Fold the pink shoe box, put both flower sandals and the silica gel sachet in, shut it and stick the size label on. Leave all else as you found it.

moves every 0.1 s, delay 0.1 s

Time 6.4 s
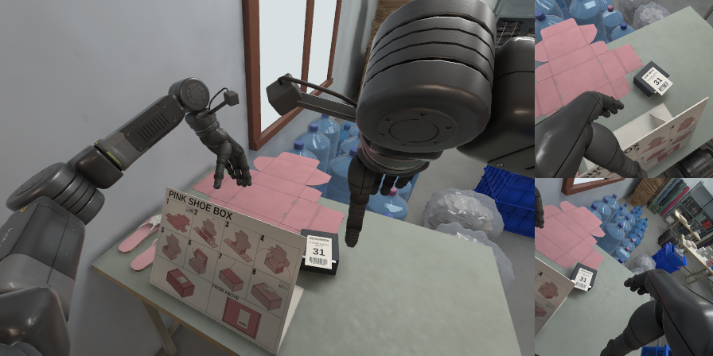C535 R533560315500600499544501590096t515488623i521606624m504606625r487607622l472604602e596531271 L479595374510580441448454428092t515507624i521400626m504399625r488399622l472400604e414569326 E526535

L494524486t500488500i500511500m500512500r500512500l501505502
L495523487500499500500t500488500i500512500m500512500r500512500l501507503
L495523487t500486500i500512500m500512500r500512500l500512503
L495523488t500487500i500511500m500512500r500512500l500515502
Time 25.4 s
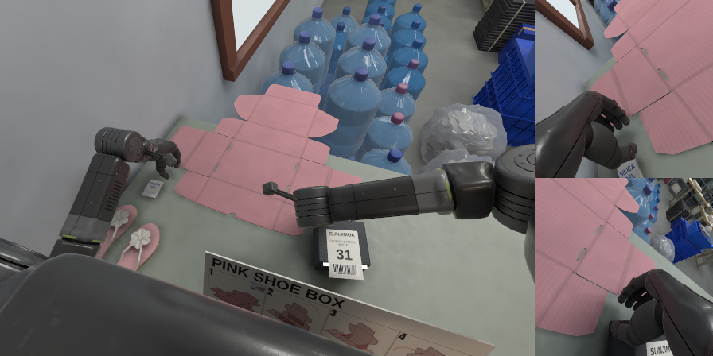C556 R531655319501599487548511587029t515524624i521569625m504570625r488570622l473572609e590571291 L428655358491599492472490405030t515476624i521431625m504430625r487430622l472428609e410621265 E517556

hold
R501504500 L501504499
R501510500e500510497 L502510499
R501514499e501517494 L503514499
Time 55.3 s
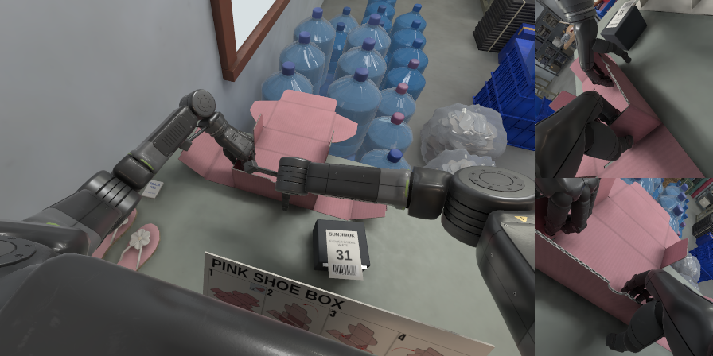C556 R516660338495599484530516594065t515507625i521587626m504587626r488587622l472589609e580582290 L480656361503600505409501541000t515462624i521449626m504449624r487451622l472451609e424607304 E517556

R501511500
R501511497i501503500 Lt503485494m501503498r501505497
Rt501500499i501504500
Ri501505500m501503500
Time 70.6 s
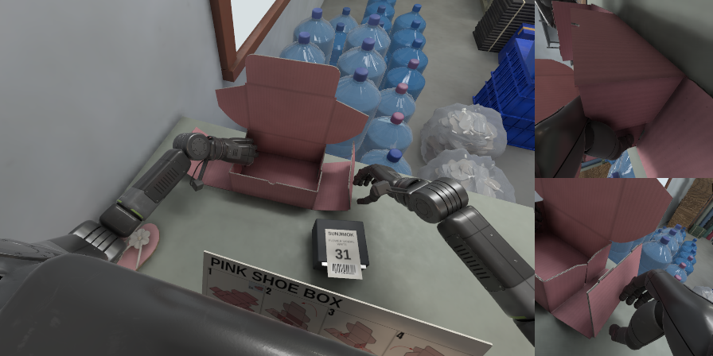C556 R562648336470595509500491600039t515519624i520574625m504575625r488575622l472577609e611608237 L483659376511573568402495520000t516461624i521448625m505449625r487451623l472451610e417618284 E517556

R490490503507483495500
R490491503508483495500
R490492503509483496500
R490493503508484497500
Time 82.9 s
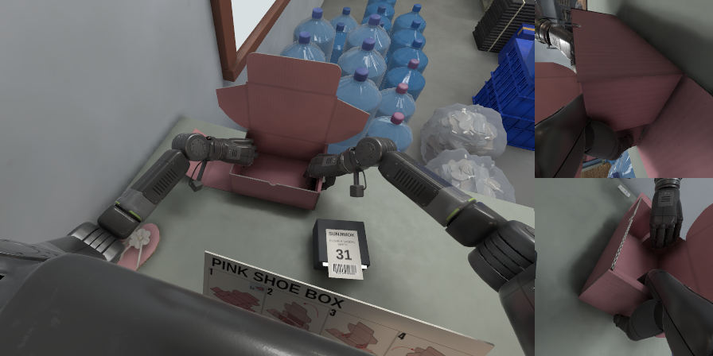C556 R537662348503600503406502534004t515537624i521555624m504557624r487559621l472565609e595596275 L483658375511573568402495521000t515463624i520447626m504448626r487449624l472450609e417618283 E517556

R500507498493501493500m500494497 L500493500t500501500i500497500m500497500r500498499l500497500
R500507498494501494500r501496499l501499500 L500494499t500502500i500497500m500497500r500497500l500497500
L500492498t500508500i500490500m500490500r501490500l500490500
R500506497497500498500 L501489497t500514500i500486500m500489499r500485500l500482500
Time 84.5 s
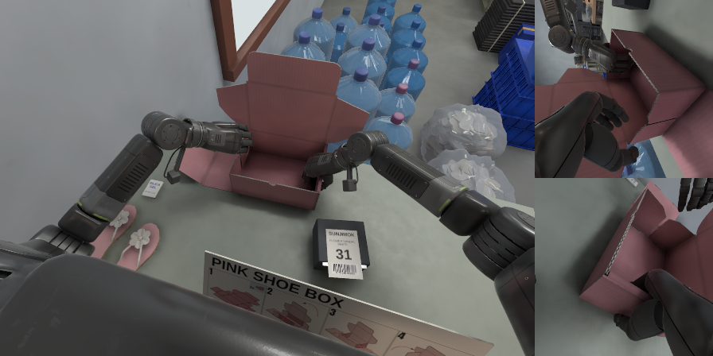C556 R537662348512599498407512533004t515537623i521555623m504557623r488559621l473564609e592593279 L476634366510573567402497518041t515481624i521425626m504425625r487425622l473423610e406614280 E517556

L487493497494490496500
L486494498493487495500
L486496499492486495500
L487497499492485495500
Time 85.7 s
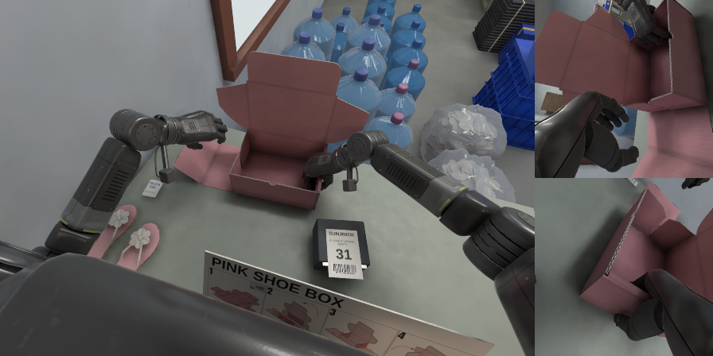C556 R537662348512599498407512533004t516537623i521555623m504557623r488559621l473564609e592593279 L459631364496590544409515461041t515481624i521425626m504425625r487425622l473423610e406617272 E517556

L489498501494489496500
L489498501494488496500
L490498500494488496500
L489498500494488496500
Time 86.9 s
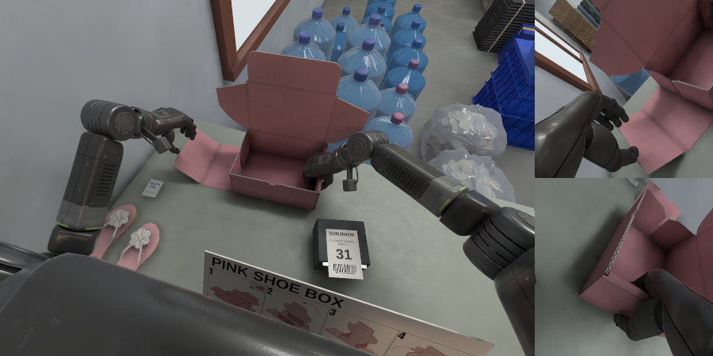C556 R538662348512599498407512533004t516537623i521555623m504557623r488559621l473564609e593593279 L442630363500599512451510414041t515481624i521425626m504425625r487425622l473423610e410620272 E517556

L487503504494489497500
L487504505495490498500
L488505505496492499500
L490505505497493499500
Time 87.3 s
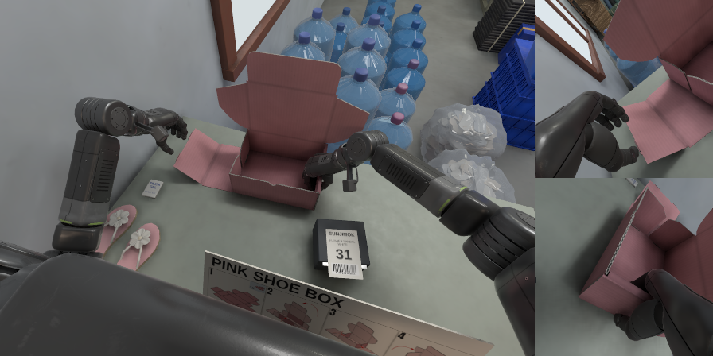C556 R537662348512599498407512533004t516537623i522555623m504557623r488559621l473564609e593593279 L436632365503600504464505407041t515481624i521425626m504425625r487425622l473423610e412620273 E517556

L494502503498496500500
hold
hold
hold
hold
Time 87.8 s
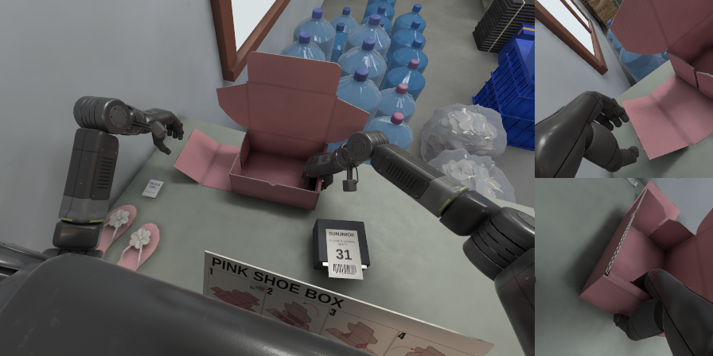C556 R537662348512599498407512534004t516537623i522555623m504557623r488559621l473564609e593593279 L434633365503600503467503406041t515481624i521425626m504425625r487425622l473423610e412620274 E517556

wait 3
Ri498485493m500495498 L493506505498496500500
L486512509496493500500
L482518512495492499500
L484521511496493498500
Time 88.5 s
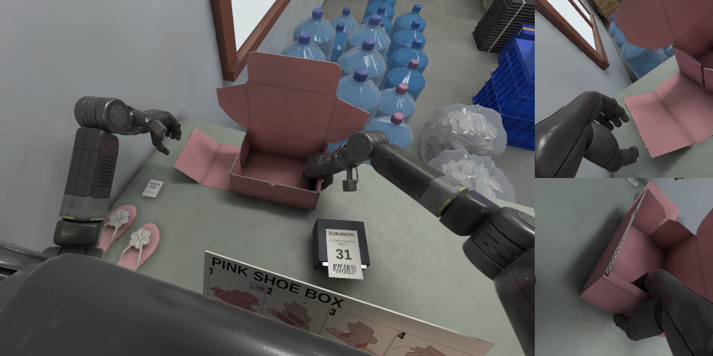C556 R537662348512599498406512533004t516537623i521555623m504557623r488559621l473564609e592593279 L431636367503600500472501404041t515481624i521425626m504425625r487425622l473423610e412619275 E517556

L490525507497495497500
L497528503498497496500
L501530500499499495500
L504528499499500494500
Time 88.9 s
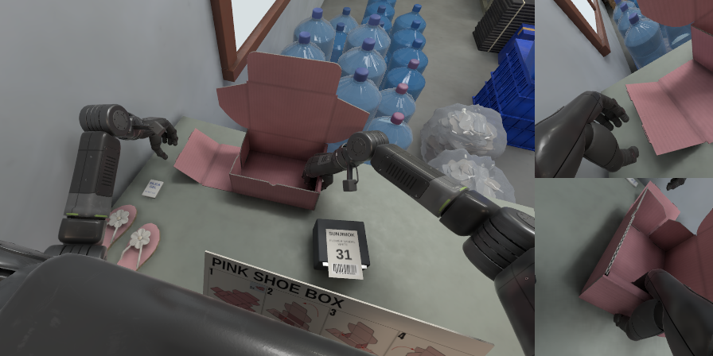C556 R537662348512599498406512533004t516537623i520555623m504557623r488559621l473564609e593593279 L427646370507600495480497402041t515481624i521425626m504425625r487425622l473423610e413620275 E517556

L506526499499500492500
L508524499498499492500
L512519497498499492500
L517513496499500493500
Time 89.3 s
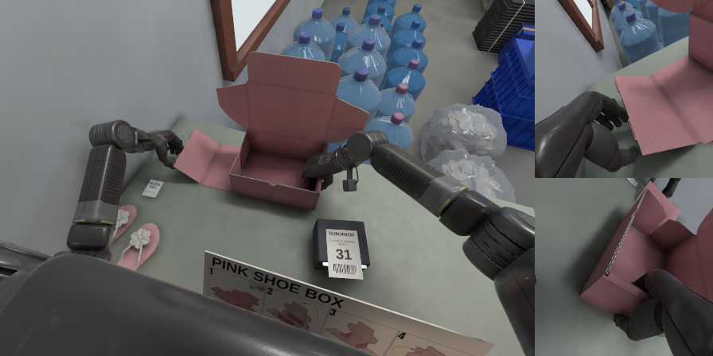C556 R537662348512599498406512533004t516537623i520555623m504557623r488559621l473564609e593593279 L429658370518598493480497402041t515481624i521425626m504425625r487425622l473423610e416622274 E517556

L521506495499500493500
L525503494498500493500
L525499494498500494500
L523497494499500495500i500501500e513506496
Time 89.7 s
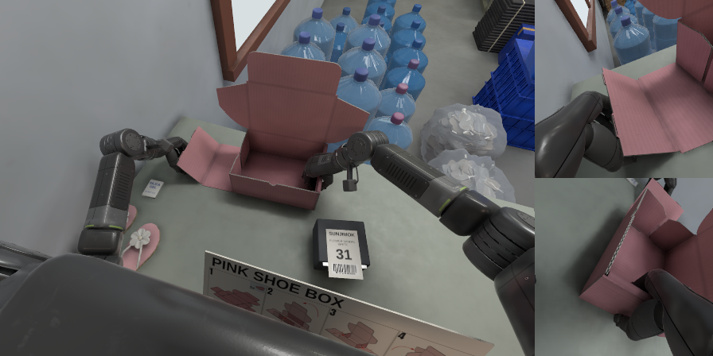C556 R538662348512599498406512533004t516537623i520555623m504557623r488559621l473564609e593593279 L438661368529595491480497402041t515481624i521425626m504425625r487425622l473423610e420624272 E517556

L518493495500501496500
L516490496501503496500
L512487498502505498500
L508485498502506499500
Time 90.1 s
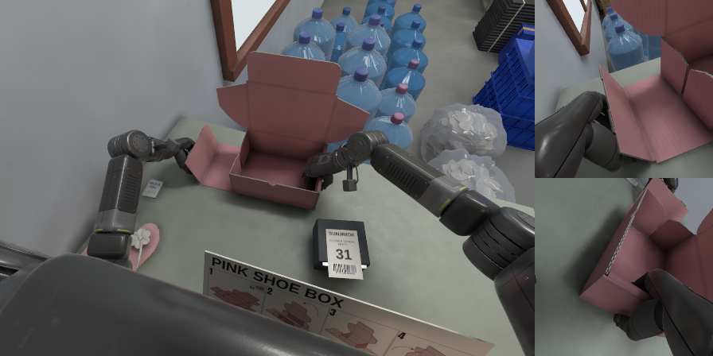C556 R537662348512599498406512533004t516537623i520555623m504557623r488559621l473564609e592593279 L446658365535593490477499403040t515481624i521426626m504425625r487425622l473423610e424626271 E517556

L508484498503508500500i501499500
L509484498505511500500
L509485498506512501500
L508487498505512502500
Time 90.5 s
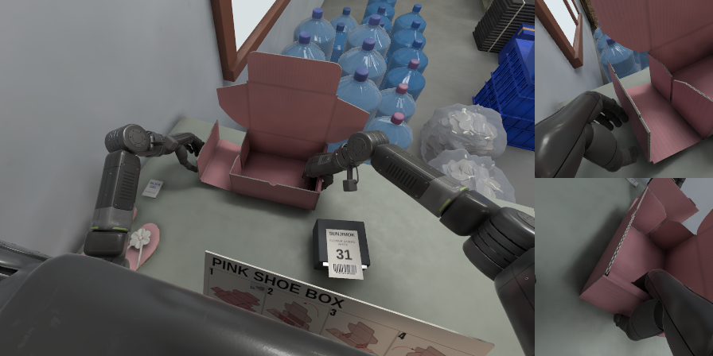C556 R538662348512599498406512533004t516537623i520555623m504557623r488559621l473564609e593593279 L449652365534594491467503406041t515481624i520425625m504425625r487425622l473423610e422625272 E517556

L508489498505512502500i501501500
L508490499506513501500
L509491498506513501500i502501500
L509492498507513501500
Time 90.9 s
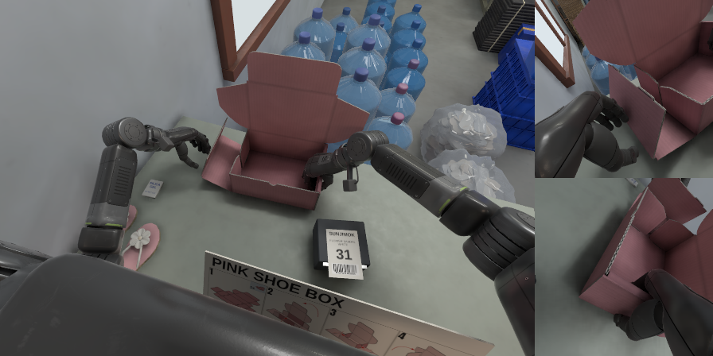C556 R538662348512599498406512533004t516537623i520555623m504557623r488559621l473564609e593593279 L451647364530595494451510413040t515481624i520426625m504425625r487425622l473423610e419623273 E517556

L508492498507514500500
L508493498507514500500
L508494499507514500500
L508495499507513499500
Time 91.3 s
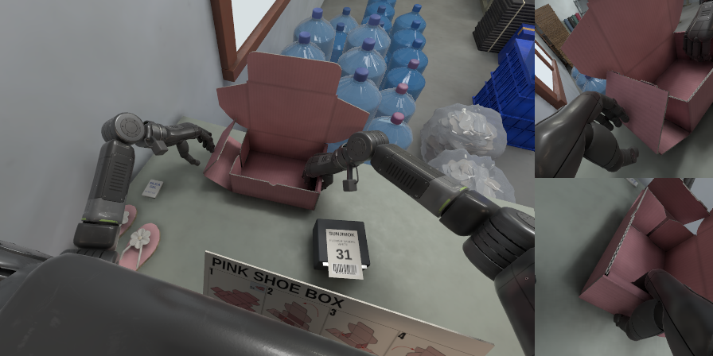C556 R538662348512599498406512533004t516537623i520555623m504557623r488559621l473564609e593593279 L454644364529596498436518425040t515481624i521426625m504425625r487425622l473423610e418622275 E517556

L508495499507512499500
L509496499507512498500
L509496499507512498500i500498500
Rm501496499 L509497499507512498500
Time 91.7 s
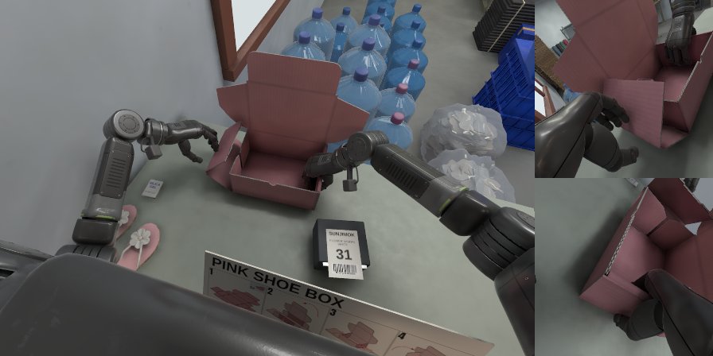C556 R538662348512599498406512533004t516537623i520555623m504557623r488559621l473564609e593593279 L457642364531595503424527440040t515481624i522427625m504425625r487425622l473423610e417621276 E517556

L509497499506512497500
L510497499506513496500
L510498500506513496500i501498501
L511498499506513496500
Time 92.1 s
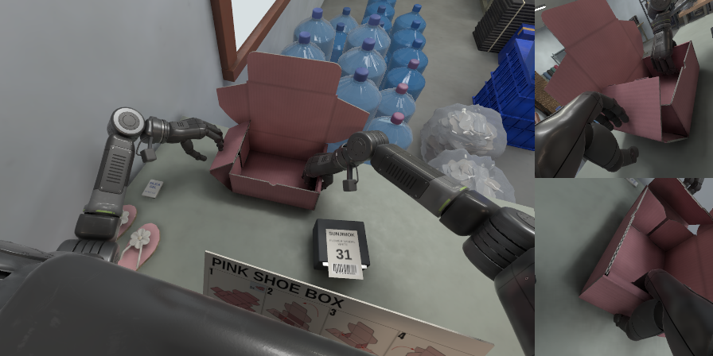C556 R538662348512599498406512533004t516537623i520555623m505558623r488559621l473564609e593593279 L461640364536593507417535457040t515481624i521426625m504425625r487425622l473423610e417621279 E517556

L511498499506512495500
L512499500505512495500i500499500
L512499500504511495500
L512499500503511495500
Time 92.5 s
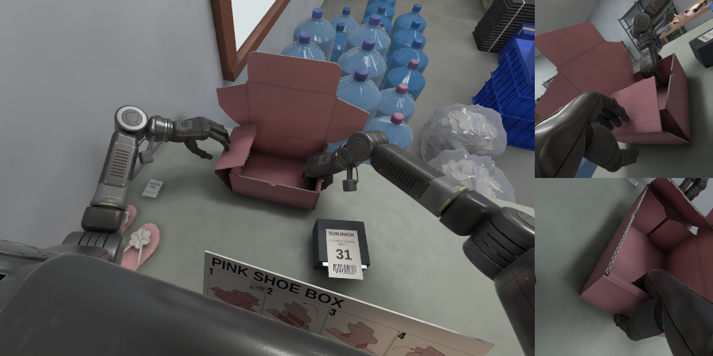C556 R537662348512599498406512533004t516537623i520555623m505558623r488559621l473564609e592593279 L466639363545589507413545479041t515481624i521425626m504425625r487425622l473423610e420620284 E517556

L513500500502511495500
L513500500502511495500
L512500500502510495500
L509499500502508496500
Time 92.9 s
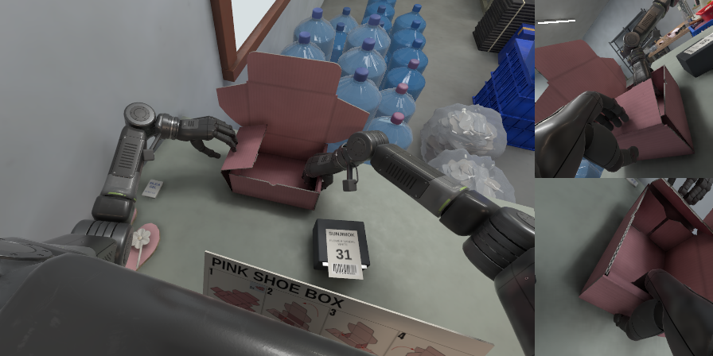C556 R537662348512599498406512533004t516537623i520555623m505558623r488559621l473564609e592593279 L470639363552586503415552492041t515481624i521425625m504425625r487425622l473423610e422619288 E517556

L506499500501505498500i500501500
hold
L501500500
hold
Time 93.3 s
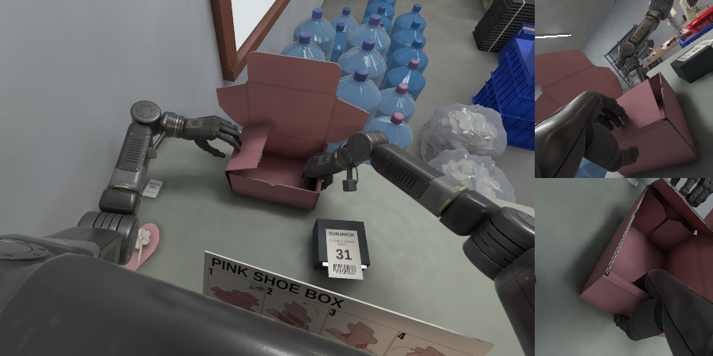C556 R537662348512599498406512533004t516537623i520555623m505558623r488559621l473564609e592593279 L473639363555583500417555500041t515481624i521425625m504425625r487425622l473423610e424617291 E517556

L501500500i500501500
L506501499500502501500
L511503498500505502500
L514505498500507504500
L514506498500507507500i500502500
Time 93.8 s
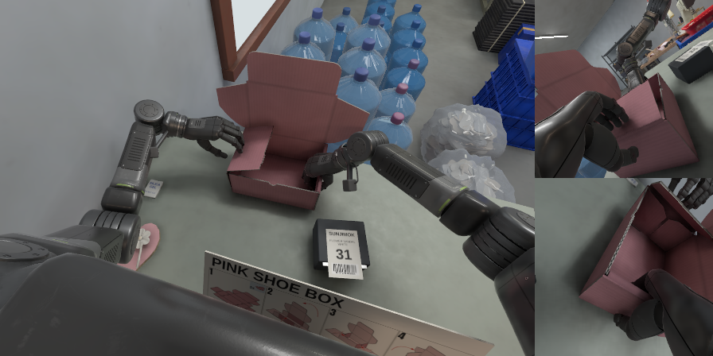C556 R537662348512599498406512533004t516537623i520555623m505558623r488559621l473564609e592593279 L475639363554584498416554503041t515481624i521425625m504425625r487425622l473423610e425617292 E517556

L513506498501505511500
L511507498502504515500i500501500
L509509499502503517500i500499500
L507511499502501517500m500500501
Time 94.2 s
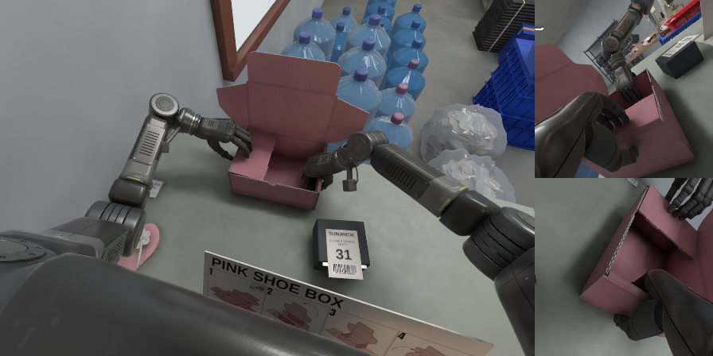C556 R537662348512599498406512533004t516537623i520555623m505558623r488559621l473564609e592593279 L480642362541591496410541511040t515481624i521427625m504425625r487425622l473423610e427616296 E517556

L505514499502500516500
L504516500502500515500
L502520500502500513500
L501523500501500511500m500502500
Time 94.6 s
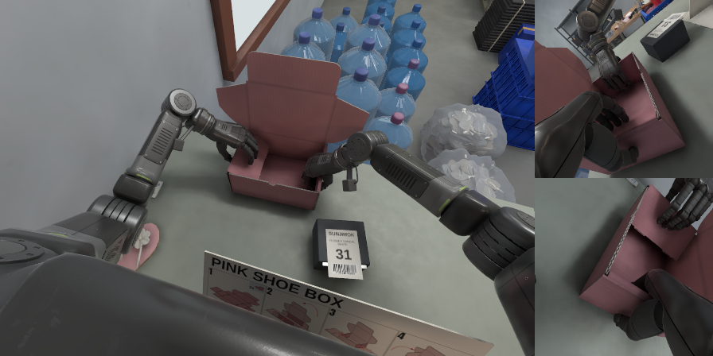C556 R537662348512599498406512533004t516537623i520555623m505558623r488559621l473564609e592593279 L481649361516599498402516513041t515481624i521425625m504424626r487425622l473423610e427615297 E517556

L500523500501500508500
L500519501501500505500
L499511500m501502500
L499504500r501501500
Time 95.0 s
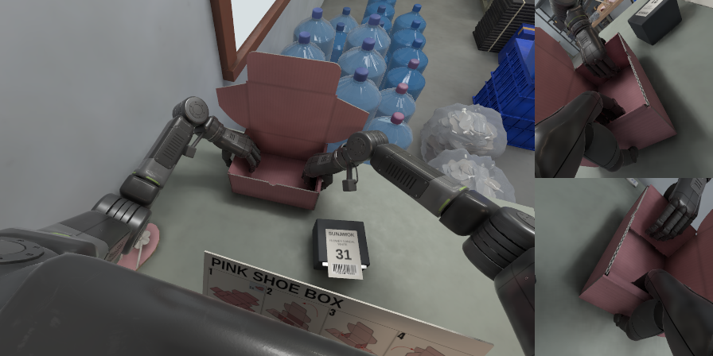C556 R537662348512599498406512533004t516537623i520555623m505558623r488559621l473564609e592593279 L481657361506600499401507513041t515481624i521425625m504425626r487424622l473423610e428615297 E517556

hold
Lm500503499r501502500
Lt500497500i500503500m499502499r500501500l500501500
L500501501t500492500i500509500m499501500r499500500l500507500
L500501502t500499500i500501500m500501500l500506500
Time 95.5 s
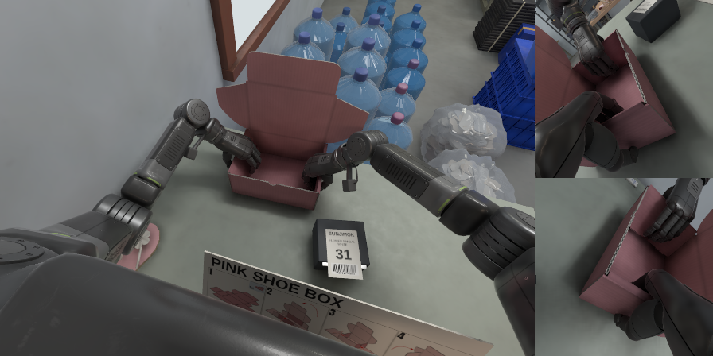C556 R537662348512599498406512533004t516537623i520555623m505558623r488559621l473564609e592593279 L481658362506600499401506513040t515480624i521426625m504425625r488424622l473423610e428615297 E517556

L500501503t500495499i500503499m500503500r500501500
L500501502t501488497i500506498m500505499r500502500
L499501501t501482495i499510497m500506498r500503500
L498501501i499508498
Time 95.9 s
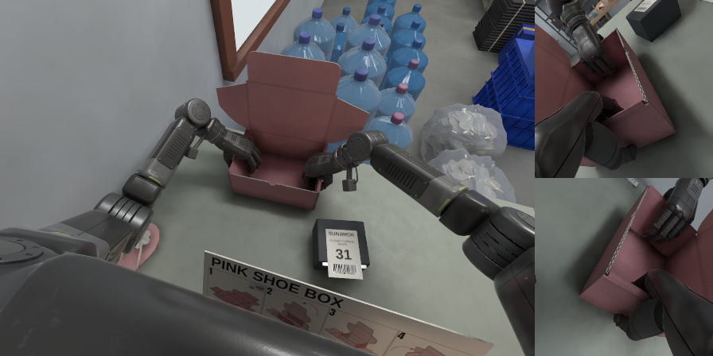C556 R537662348512599498406512533004t516537623i520555623m505558623r488559621l473564609e592593279 L481659362506600499401506513034t516477624i521428625m504426625r487425622l473428610e429615298 E517556

L498500501t501483496i499509499m500507499r500503499l500501500
L498500501t501485497i500509499r501504499l500502500
L498500501i500510498m500507499
L498500501t501486497i500510498m500507498
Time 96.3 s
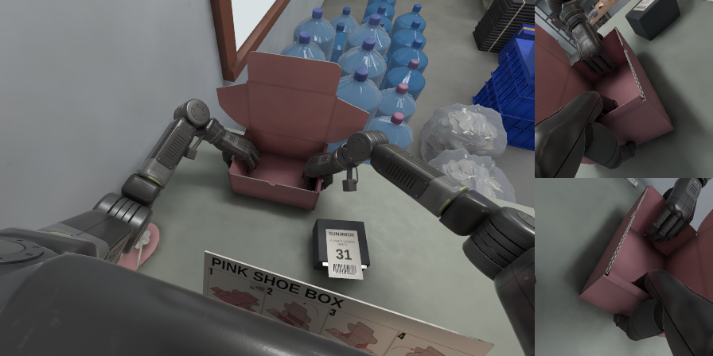C556 R537662348512599498406512533004t516537623i520555623m505558623r488559621l473564609e592593279 L480659362506600499401506513026t516471623i521431625m504429625r487427621l473429610e429615298 E517556

L498501501i500511498m500508498l500503499
L499502501t501487497
L500505500t500487496i499510497m500508498r500502500
L501508500t500487496i499510497l500503500
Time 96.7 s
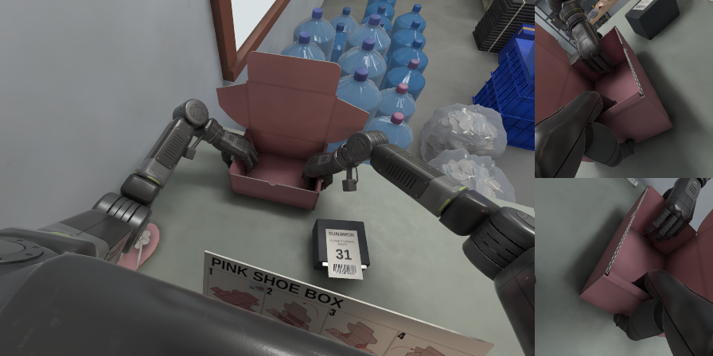C556 R537662348512599498406512533004t516537623i520555623m505558623r488559621l473564609e592593279 L479659363506600499401506513021t516468623i521434625m504432625r488429621l473431609e429615298 E517556

L501510500
L502512499
L502515499t501487496i500505498r500501500l500502500
L502517499t501486496i500505499l500501500
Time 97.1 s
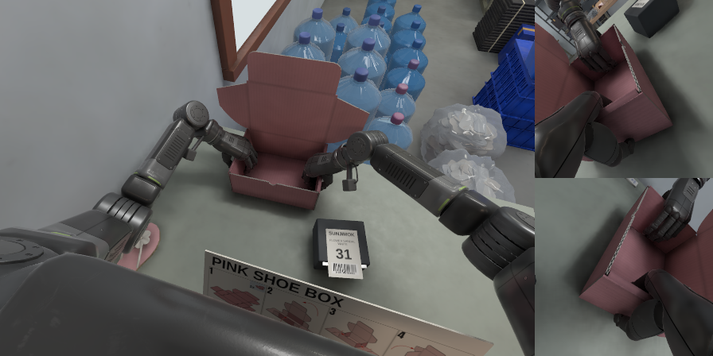C556 R537662348512599498407512534004t515537623i520555623m505558623r488559621l473564609e592593280 L480661363506600501401506513015t516468623i521439624m504436624r488431621l473433609e429615298 E517556

L502517498
Lr500501500
L501517497i500502499
R500506498 Lt500487496m500499500
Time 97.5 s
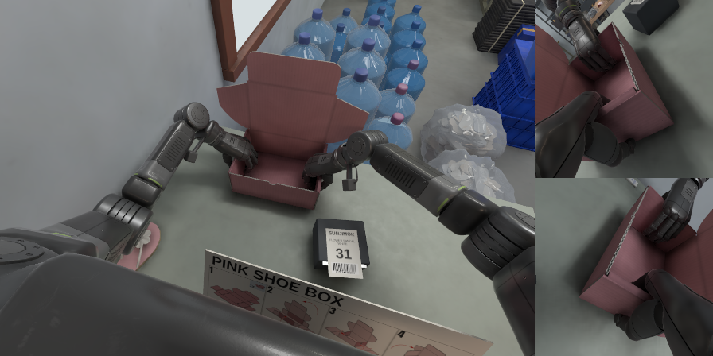C556 R537662349512599497407512534004t515537623i520555623m505558623r488559621l473564609e592593280 L480661364506600503401506514014t516468623i521441624m504438623r488432621l472435609e429615298 E517556

L501516497t500488497i500501500
Lt500489497i499500500
Lt500485495i500502499m500501500r500501500
L500513497t502475490i500508497m500504499r500502500l501501500
L500510497t502472488i500510496r500503500
